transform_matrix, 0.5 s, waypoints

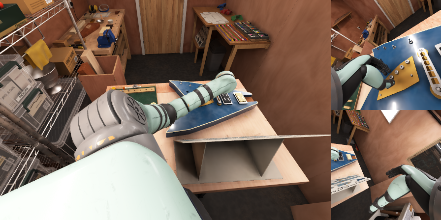R 340 38 574, 0 0 -100, 100 0 0, 81, tips 13 -10 103, 18 89 104, 3 90 105. L 482 452 65, 0 0 -100, 10 -100 0, 20, tips 13 -23 104, 20 -55 105, 6 -57 105. Base. Head 60 49. Camera 33 70 604, 32 57 -75, 87 -50 0
right matrix: -0.002 1.000 -0.001 0.340 1.000 0.002 -0.001 0.038 -0.001 -0.001 -1.000 0.574; gripper: 0.081; thumb: 0.013 -0.010 0.103; index: 0.018 0.089 0.104; middle: 0.003 0.090 0.105
left matrix: 0.995 0.095 0.004 0.482 0.095 -0.995 0.000 0.452 0.004 0.000 -1.000 0.065; gripper: 0.020; thumb: 0.013 -0.023 0.104; index: 0.020 -0.055 0.105; middle: 0.006 -0.057 0.105
base: 0.000 0.000 0.000
head: 1.052 0.850

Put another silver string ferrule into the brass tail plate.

right matrix: -0.002 1.000 -0.001 0.340 1.000 0.002 0.000 0.038 0.000 -0.001 -1.000 0.574
left matrix: 0.999 0.044 0.004 0.439 0.044 -0.999 -0.004 0.491 0.004 0.004 -1.000 0.096; gripper: 0.019; middle: 0.006 -0.055 0.105
head: 1.049 0.849
